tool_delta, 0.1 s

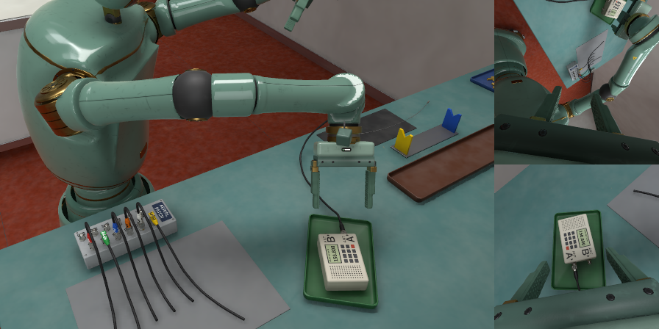R 194 592 606, 0 83 -56, -100 0 -2, 95. L 110 368 990, -43 62 -66, 14 -67 -73, 50. Camera 711, 0 63 77, 100 0 0

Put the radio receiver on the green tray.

R508500473500500500500 L500500500
